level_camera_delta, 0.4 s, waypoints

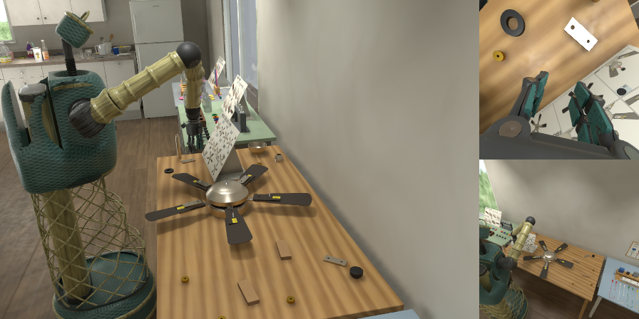R -281 825 2174, 0 100 0, 68 0 74, 48. Base. Camera 1708, -2 39 92, 100 4 0

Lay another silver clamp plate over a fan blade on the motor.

R456532551501420500500 B500500500
